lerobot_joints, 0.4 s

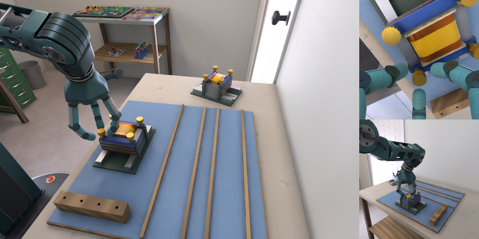R joints -1 35 47 26 -100 56, 535 38 101, 8 -11 -99, 58 -80 14, 34, tips 0 -25 153, 22 13 153, -22 13 152. Torso joints 837. Base. Camera 839 -287 455, -21 74 -64, 97 25 -3
{"j1.pos": -0.9, "j2.pos": 35.1, "j3.pos": 46.6, "j4.pos": 26.2, "j5.pos": -100.5, "j6.pos": 55.7, "grip.pos": 23, "thumb_x.pos": 0.0, "thumb_y.pos": -24.8, "thumb_z.pos": 152.6, "index_x.pos": 22.1, "index_y.pos": 12.8, "index_z.pos": 152.6, "middle_x.pos": -22.1, "middle_y.pos": 12.8, "middle_z.pos": 152.5, "t1.pos": 836.8, "forward.pos": 0.0, "left.pos": 0.0, "turn_left.pos": 0.0}

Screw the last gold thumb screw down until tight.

{"j1.pos": -0.8, "j2.pos": 34.2, "j3.pos": 50.4, "j4.pos": 26.5, "j5.pos": -102.9, "j6.pos": 57.0, "grip.pos": 22, "thumb_x.pos": 0.0, "thumb_y.pos": -25.3, "thumb_z.pos": 152.5, "index_x.pos": 21.5, "index_y.pos": 12.8, "index_z.pos": 152.2, "middle_x.pos": -21.3, "middle_y.pos": 12.7, "middle_z.pos": 152.1, "t1.pos": 836.9, "forward.pos": -0.1, "left.pos": 0.0, "turn_left.pos": 0.0}
